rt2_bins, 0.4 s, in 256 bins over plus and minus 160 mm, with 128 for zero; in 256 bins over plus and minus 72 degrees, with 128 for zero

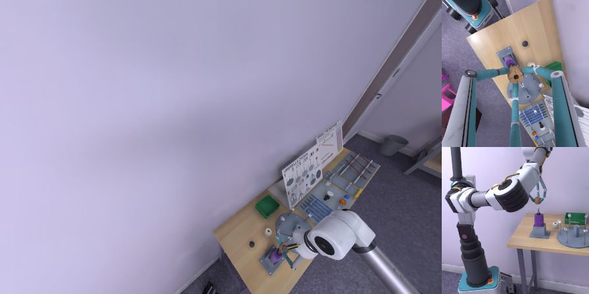R 477 -93 238, 6 16 -99, 96 25 10, 32, tips 0 -22 198, 19 12 199, -20 12 199. Base. Camera 196 38 967, 61 40 -68, 55 -84 -1

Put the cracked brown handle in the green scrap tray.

0 169 147 119 128 128 122 230 128 128 128 128 128 128 129 128 127 128 128 128
